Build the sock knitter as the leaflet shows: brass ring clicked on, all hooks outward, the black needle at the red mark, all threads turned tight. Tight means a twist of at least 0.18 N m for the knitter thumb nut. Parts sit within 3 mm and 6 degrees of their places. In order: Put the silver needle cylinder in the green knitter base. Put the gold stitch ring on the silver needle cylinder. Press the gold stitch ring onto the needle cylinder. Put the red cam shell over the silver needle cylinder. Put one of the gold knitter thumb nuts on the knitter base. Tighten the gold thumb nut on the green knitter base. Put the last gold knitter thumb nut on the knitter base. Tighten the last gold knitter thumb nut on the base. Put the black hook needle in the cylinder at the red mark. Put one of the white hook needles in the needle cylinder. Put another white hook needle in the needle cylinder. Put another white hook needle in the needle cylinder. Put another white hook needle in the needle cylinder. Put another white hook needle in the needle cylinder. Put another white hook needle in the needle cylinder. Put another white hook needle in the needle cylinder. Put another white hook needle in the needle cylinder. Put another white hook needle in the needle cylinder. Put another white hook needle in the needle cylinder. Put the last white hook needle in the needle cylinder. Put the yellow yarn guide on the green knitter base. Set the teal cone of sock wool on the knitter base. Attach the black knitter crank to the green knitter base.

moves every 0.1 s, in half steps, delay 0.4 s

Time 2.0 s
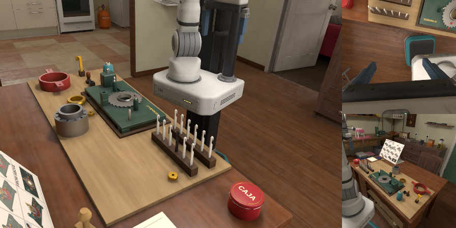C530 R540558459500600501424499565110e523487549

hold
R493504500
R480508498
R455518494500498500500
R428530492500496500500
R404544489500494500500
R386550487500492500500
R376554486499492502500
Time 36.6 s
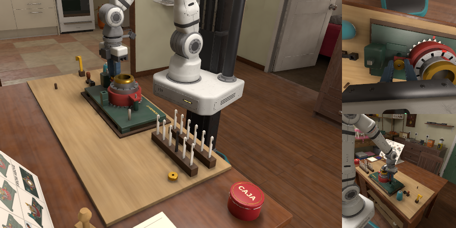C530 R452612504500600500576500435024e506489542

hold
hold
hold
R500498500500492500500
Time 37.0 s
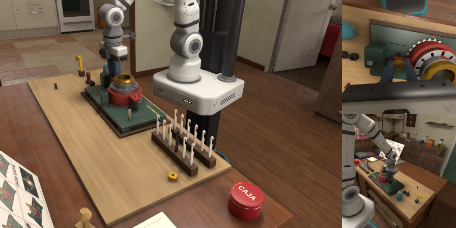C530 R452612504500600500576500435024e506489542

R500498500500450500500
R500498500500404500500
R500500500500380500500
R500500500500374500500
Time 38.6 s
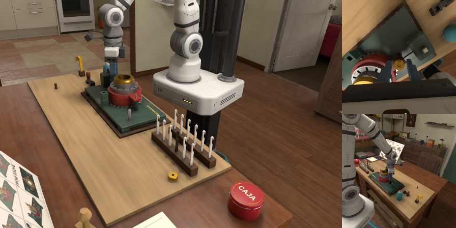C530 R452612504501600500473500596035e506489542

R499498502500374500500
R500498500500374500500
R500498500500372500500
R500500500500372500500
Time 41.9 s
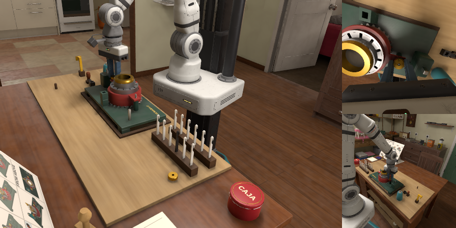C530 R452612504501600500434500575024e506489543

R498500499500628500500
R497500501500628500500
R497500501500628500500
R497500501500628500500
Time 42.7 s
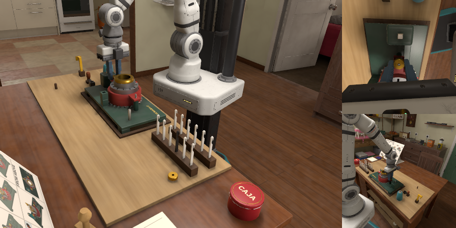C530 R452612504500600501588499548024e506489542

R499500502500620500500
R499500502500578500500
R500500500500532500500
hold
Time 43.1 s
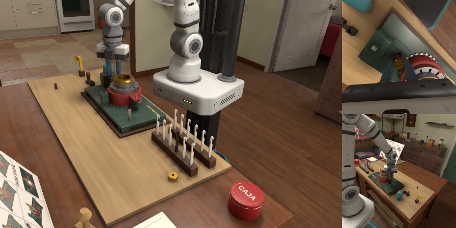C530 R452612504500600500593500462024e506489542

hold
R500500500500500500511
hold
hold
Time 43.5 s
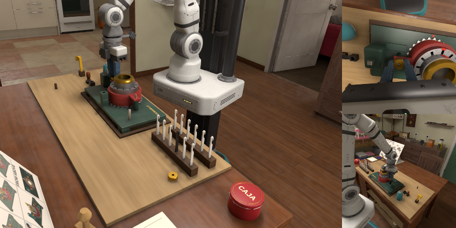C530 R452612504500600500574500433024e506489542

hold
R500498500500492500500
R500498500500450500500
R500500500500404500500
R500500500500378500500
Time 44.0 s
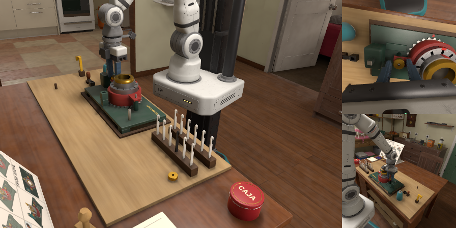C530 R452612504500600501574500433035e506489542

R500500500500374500500
R500500500500372500500
R500500500500372500500
R502500501500372500500
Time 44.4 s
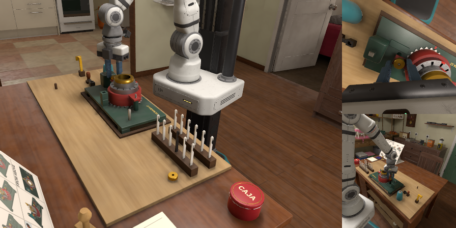C530 R452612504500600501598500481035e506489542

R502500501500374500500
R500500500500372500500
R498500499500372500500
R500500500500372500500
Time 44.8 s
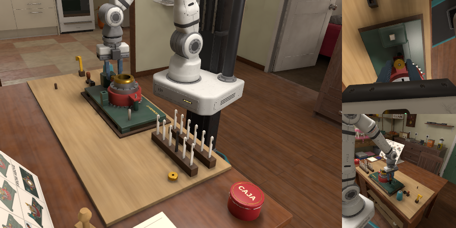C530 R452612504500600501583499556035e506489542

R499500502501374498500
R499498502501372498500
R500500500500372500500
R502500501500372500500
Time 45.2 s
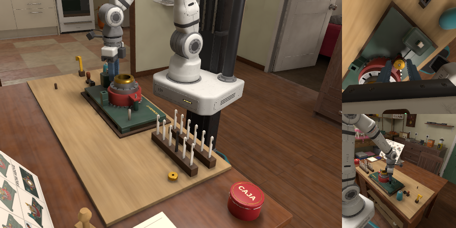C530 R452612504500600500496500600035e506489542

R500500500500374500500
R498500499500372500500
R500500500500372500500
R502500501500372500500
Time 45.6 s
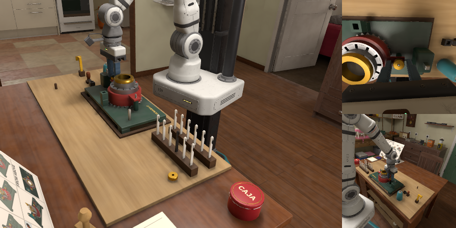C530 R452612504501600501420500559035e506489542

R500500500500374500500
R500500500500374500500
R500498500500372500500
R500498500500372500500
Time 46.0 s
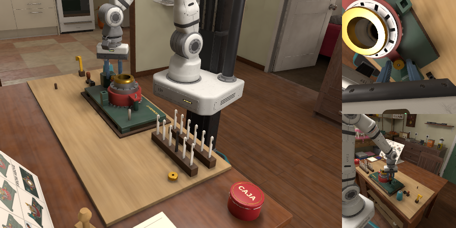C530 R452612504500600501403501474035e506489542

R500500500500372500500
R500500500500372500500
R500500500500380500465
R500500500500422500500
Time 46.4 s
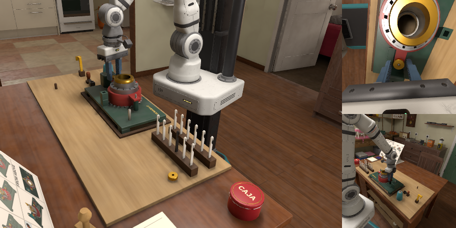C530 R452612504500600501460501409035e506489542

hold
hold
R500500500500500500500
hold
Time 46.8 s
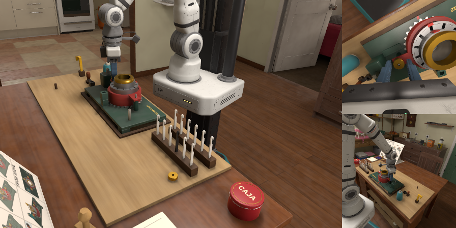C530 R452612504500600501535501406033e506489542

R500500500500508500500
R500500500500550500500
R500500500500596500500
R500500500500622500500
R500500500500626500500
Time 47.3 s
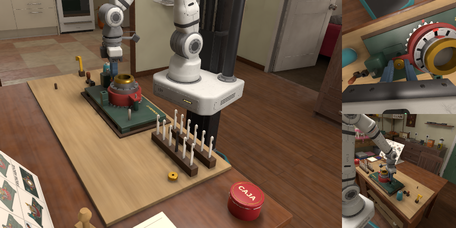C530 R452612504500600501537501407024e506489542

R500500500500628500500
R500500500500628500500
R500500500500628500500
R500500500500628500500
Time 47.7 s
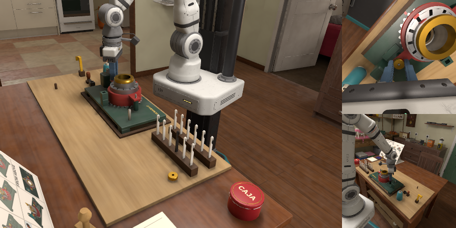C530 R452612504500600501472501404024e506489542

R498500499500628500500
R498500499500628500500
R498500499500628500500
R498500499500628500500
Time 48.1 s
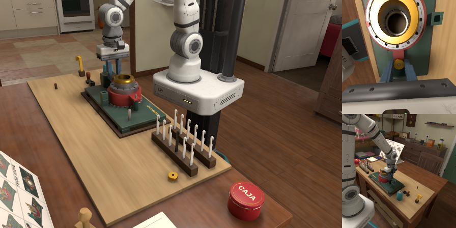C530 R452612504501600501412501452024e506489542

R498500499500628500500
R498500499500626500500
R498500499500626500500
R498500499500628500500
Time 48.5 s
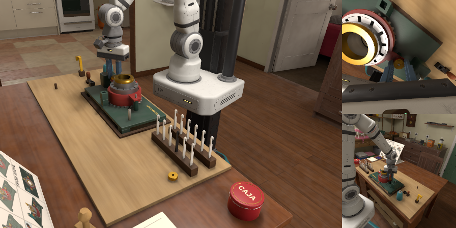C530 R452612504501600500413500549024e506489542

R497500501500628500500
R497500501500628500500
R497500501500628500500
R497500501500628500500
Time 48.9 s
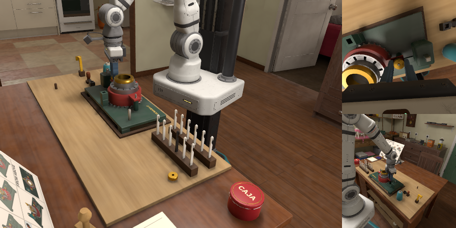C530 R452612504501600500483500599024e506489542

R497500501500628500500
R497500501500628500500
R497500501500628500500
R499500502500626500500
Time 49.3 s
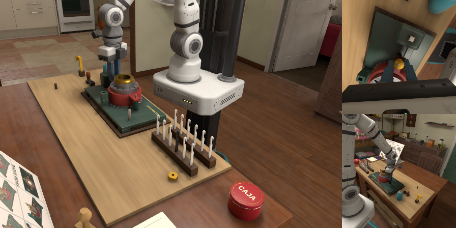C530 R452612504501600500558499582024e506489542

R499500502501626498500
R499498502501620498500
R499498502501578498500
R499498502500532500500
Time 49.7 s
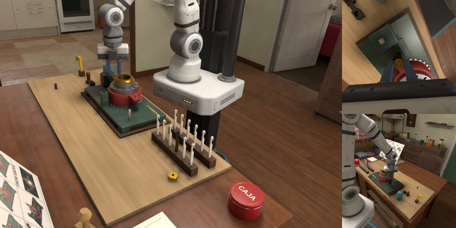C530 R452612504500600500600500494024e506489542

hold
hold
R499498502500500500511
hold
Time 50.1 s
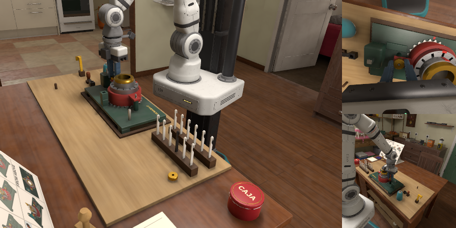C530 R452612504500600500575500433024e506489542

hold
hold
R500500500500490500500
R500500500500450500500
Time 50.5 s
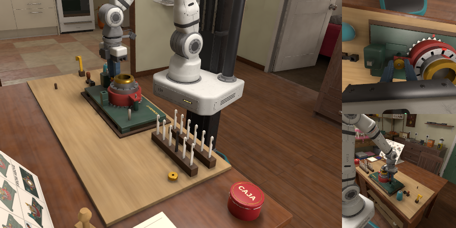C530 R452612504500600500574500432030e506489542

R501500498500404500500
R501500498500378500500
R500500500500372500500
R500500500500372500500
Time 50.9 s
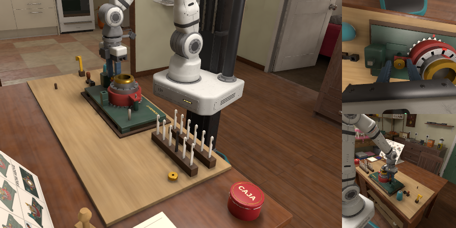C530 R452612504500600500577500437035e506489542

R500500500500372500500
R500500500500372500500
R500500500500374500500
R500500500500374500500
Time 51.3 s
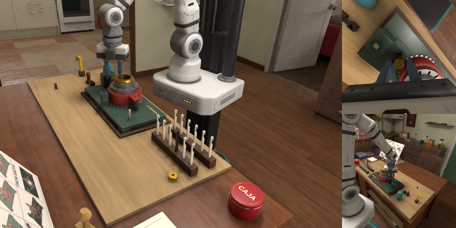C530 R452612504500600500599500515035e506489542

R500500500500372500500
R502500501500372500500
R502500501500372500500
R500500500500372500500
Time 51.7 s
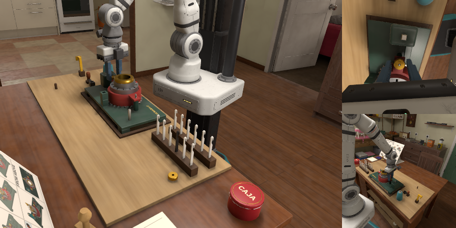C530 R452612504500600500550500586035e506489542

R500500500500372500500
R499500502500374500500
R499498502500374500500
R500498500500372500500
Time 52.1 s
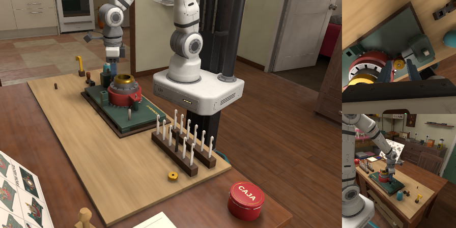C530 R452612504500600500463500593035e506489542

R500500500500372500500
R500500500500372500500
R500500500500372500500
R500500500500372500500
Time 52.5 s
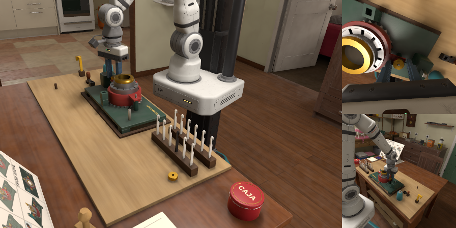C530 R452612504501600500405501530035e506489542

R500500500500372500500
R500500500500374500500
R500500500500374500500
R500500500500372500500
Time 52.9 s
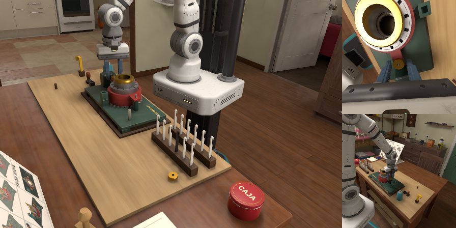C530 R452612504501600501411501453035e505489542

R500500500500380500465
R500500500500422500500
R500498500498468499500
hold
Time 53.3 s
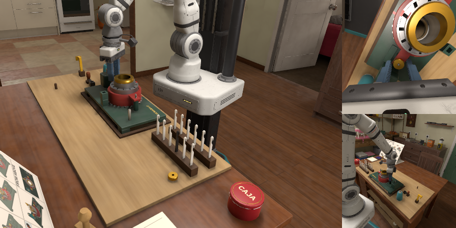C530 R452612504501600501492501400035e505489542

R500498500500508500500
R500500500499550502500
R500500500499596502500
R500500500500622500500
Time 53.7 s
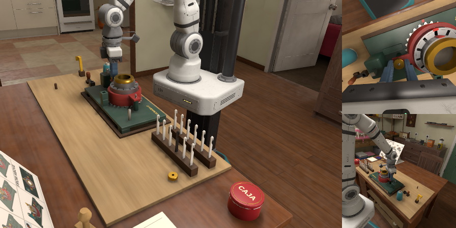C530 R452612504501600501537500407024e505489542

R500500500500628500500
R500500500500628500500
R500500500500628500500
R501500498500628500500
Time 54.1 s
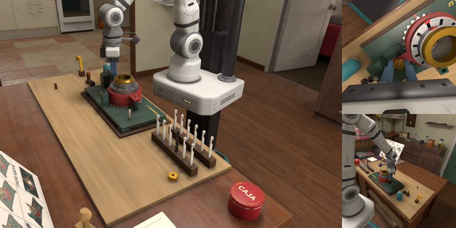C530 R452612504500600501505500400024e506489542

R501500498500628500500
R499500497500628500500
R499500497500628500500
R498500499500628500500
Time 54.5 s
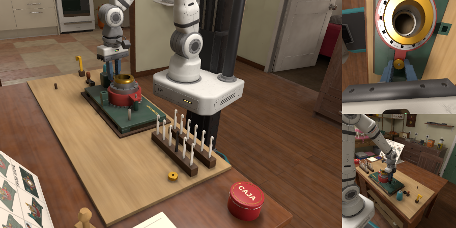C530 R452612504500600501418501442024e506489542

R498500499500626500500
R498498499500626500500
R498498499500628500500
R497498498500628500500
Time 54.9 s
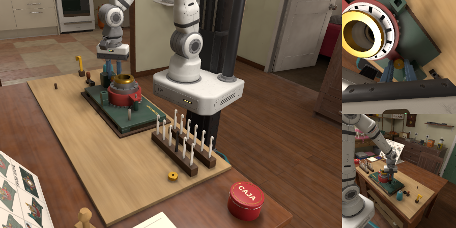C530 R452612504500600501404500528024e505489542

R497498498500628500500
R496498500500628500500
R496498500499628502500
R497498501501628503500
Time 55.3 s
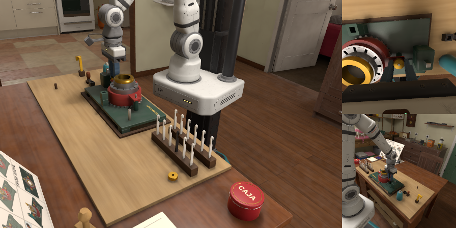C530 R452612504501600501451500587024e505489542

R497498501502628501500
R497498501502628501500
R497498501500628500500
R497498501500626500500
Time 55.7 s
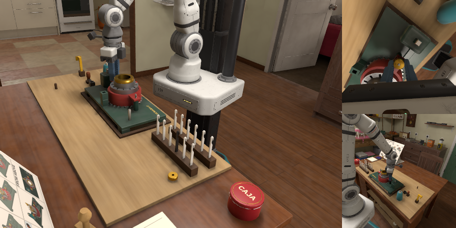C530 R452613504501600500538499592024e505489542

R499498502500626500500
R499498502500628500500
R499498502501620498500
R499498502501578498500
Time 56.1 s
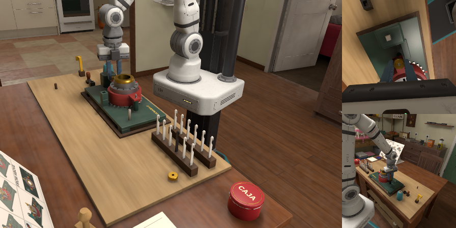C530 R452613504501600500599499517024e505489542

R499498502500532500500
R499498502500506500500
hold
R499498502500500500511
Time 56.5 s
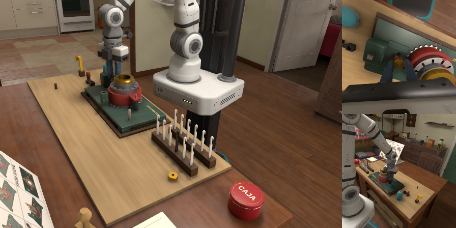C530 R452613504500600500578500437024e505489542

hold
hold
hold
R501500498500490500500
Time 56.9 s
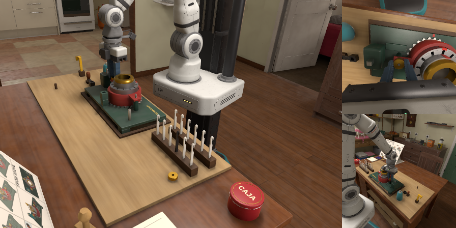C530 R452613504500600500574500432024e505489542

R500500500500450500500
R500500500500406500500
R500500500500382500500
R500500500500376500500
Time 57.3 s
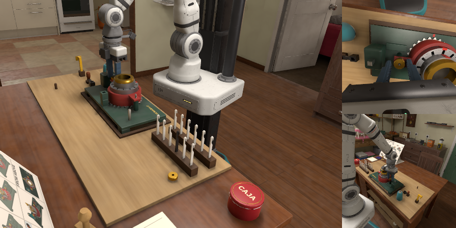C530 R452612504500600500574500433035e506489542

R502500501500374500500
R502500501500374500500
R500500500500376500500
R500500500500376500500
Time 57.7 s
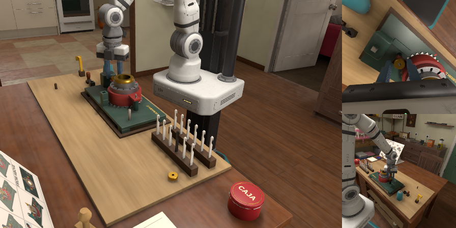C530 R452612504500600500600500502035e505489542

R500500500500376500500
R500500500500374500500
R500500500500374500500
R500500500500376500500
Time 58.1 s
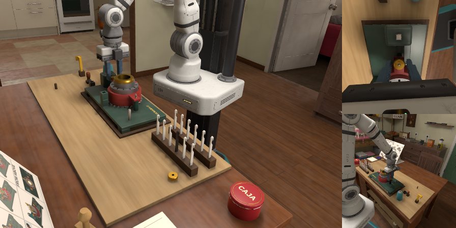C530 R452613504501600500562499578035e505489542

R500498500500376500500
R500498500500374500500
R500500500500374500500
R500500500500384500465
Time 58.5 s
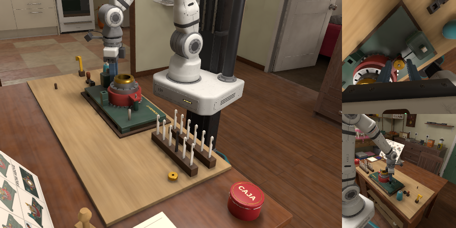C530 R452613504501600500490500600035e505489542

R500500500500424500500
hold
hold
R499500502500500500500
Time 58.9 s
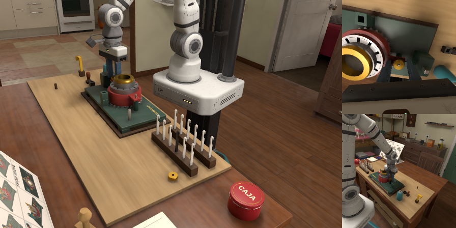C530 R452612504501600500412500548035e505489542

hold
R499500502500508500500
R499500502500550500500
R499500502500594500500
R499500502500620500500
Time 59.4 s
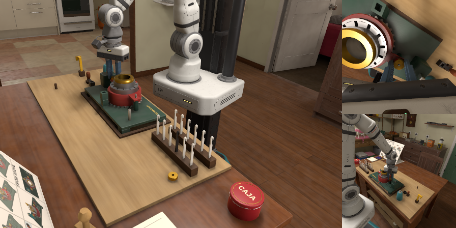C530 R452612504501600500406501535024e505489542

R499500502500624500500
R500500500500624500500
R500500500500624500500
R500500500500624500500
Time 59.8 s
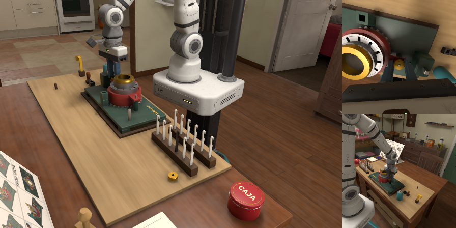C530 R452612504501600500438500578024e505489542

R500500500500624500500
R500500500500624500500
R500500500500624500500
R500500500500624500500
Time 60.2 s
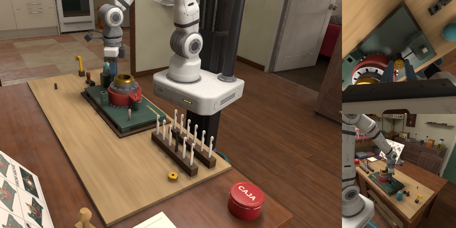C530 R452612504500600500520500598024e505489542

R500500500500618500500
R498500499500578500500
R498500499500536500500
hold
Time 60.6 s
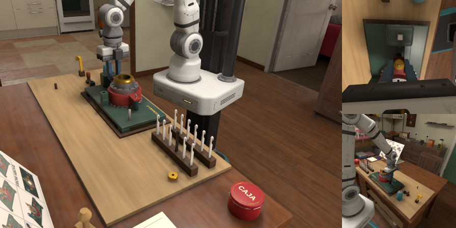C530 R452613504500600500587500549024e506489542

hold
R498500499500502500513
hold
hold
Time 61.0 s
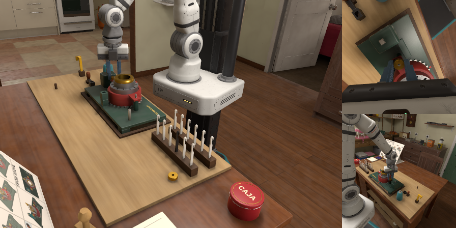C530 R452613504500600501599499517024e505489542

hold
hold
hold
R500498500
R502486501
